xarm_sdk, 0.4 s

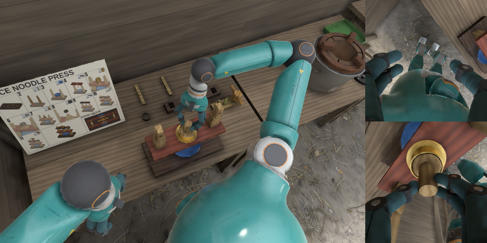R 353 -212 241, -12 26 -96, -92 -40 1, 20, tips 0 -18 145, 12 19 146, -12 20 146. L 291 148 402, 0 1 -100, 39 -92 -1, 71, tips 0 45 146, 12 -43 147, -12 -43 147. Base. Camera 156 127 1020, 25 -38 -89, -73 -68 9
right.set_servo_cartesian([353.4, -212.3, 241.2, 179.2, 16.6, -66.9])
right.set_gripper_position(138)
right.move_thumb(0.0, -18.3, 145.2)
right.move_index(11.5, 18.9, 145.8)
right.move_middle(-11.5, 19.7, 146.4)
left.set_servo_cartesian([291.5, 148.4, 402.4, -179.6, 0.1, 23.0])
left.set_gripper_position(476)
left.move_thumb(0.0, 44.5, 145.6)
left.move_index(11.5, -43.3, 146.7)
left.move_middle(-11.5, -43.1, 146.7)
base.move(0.0, 0.0, 0.0)

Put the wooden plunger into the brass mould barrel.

right.set_servo_cartesian([352.8, -212.5, 230.5, 179.2, 16.6, -66.9])
right.set_gripper_position(37)
right.move_thumb(0.0, -0.2, 138.1)
right.move_index(11.5, 6.3, 141.8)
right.move_middle(-11.5, 2.7, 140.4)
left.set_servo_cartesian([291.4, 148.4, 402.4, -179.6, 0.1, 23.0])
left.set_gripper_position(478)
left.move_thumb(0.0, 44.7, 145.6)
left.move_index(11.5, -43.4, 146.6)
left.move_middle(-11.5, -43.4, 146.7)
base.move(-0.3, -0.1, 0.0)
